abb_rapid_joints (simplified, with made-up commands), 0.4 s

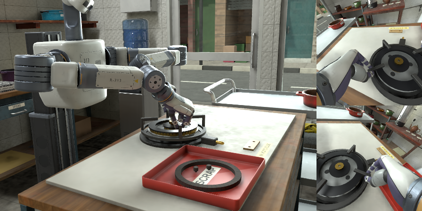R joints 98 54 -103 102 103 -41 19, 561 -144 90, -19 32 -93, 86 51 0, 0, tips 15 36 124, 16 57 125, 7 45 63, -10 42 56, -22 42 51. L joints 90 32 -93 136 47 -100 139, 447 49 91, 19 -33 -93, -86 -51 0, 1, tips 15 -34 124, 16 -55 126, 6 -45 63, -10 -43 56, -22 -42 51. Torso joints 642. Base. Camera 895 -1125 406, -38 90 -23, 92 38 -3
T_ROB_R: MoveAbsJ [97.6,54.2,-102.8,101.9,103.0,-41.4,18.8], v10, fine, tool0;
T_ROB_R: g_MoveTo 0.0;
T_ROB_R: Set_thumb [15.0,36.4,124.2];
T_ROB_R: Set_index [16.1,56.6,125.4];
T_ROB_R: Set_middle [6.6,45.1,62.8];
T_ROB_R: Set_ring [-10.0,42.0,56.1];
T_ROB_R: Set_little [-22.0,42.1,50.9];
T_ROB_L: MoveAbsJ [89.7,31.6,-93.3,135.5,46.9,-100.3,139.3], v10, fine, tool0;
T_ROB_L: g_MoveTo 0.6;
T_ROB_L: Set_thumb [14.5,-34.4,124.0];
T_ROB_L: Set_index [16.2,-54.8,125.6];
T_ROB_L: Set_middle [6.5,-45.1,62.7];
T_ROB_L: Set_ring [-10.0,-43.1,55.7];
T_ROB_L: Set_little [-21.9,-41.7,50.7];
Set_torso [642.0];
Set_base [0.0,0.0,0.0];

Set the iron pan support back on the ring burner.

T_ROB_R: MoveAbsJ [98.5,54.2,-104.3,102.0,103.5,-40.5,18.5], v20, fine, tool0;
T_ROB_R: Set_thumb [19.0,58.4,116.2];
T_ROB_R: Set_index [20.1,35.6,116.4];
T_ROB_R: Set_middle [6.5,45.2,63.3];
T_ROB_R: Set_ring [-10.2,42.2,56.0];
T_ROB_R: Set_little [-21.5,41.6,51.2];
T_ROB_L: MoveAbsJ [89.5,31.6,-93.5,135.7,46.5,-100.3,139.5], v10, fine, tool0;
T_ROB_L: g_MoveTo 0.4;
T_ROB_L: Set_thumb [17.8,-55.2,116.2];
T_ROB_L: Set_index [20.2,-33.7,116.2];
T_ROB_L: Set_middle [6.4,-45.1,62.6];
T_ROB_L: Set_ring [-10.1,-43.4,55.6];
T_ROB_L: Set_little [-21.3,-41.2,51.1];
